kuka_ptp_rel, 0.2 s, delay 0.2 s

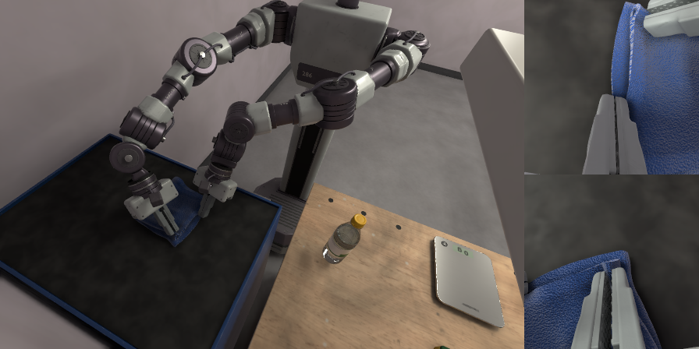R joints 88 19 -137 32 -8 54 -107, 747 -185 18, 23 57 -79, 97 -21 13, 5. L joints 86 -17 -106 49 -56 -23 -35, 668 -156 5, 57 -10 -82, -17 -99 0, 0. Torso joints 804. Camera 934 97 613, -62 -21 -76, -41 91 9

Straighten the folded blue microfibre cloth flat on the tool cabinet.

R: PTP_REL {A1 -1.17, A2 -1.60, A3 -0.17, A4 -4.74, A5 0.36, A6 2.98, A7 0.57}
R: GRIP(0.0)
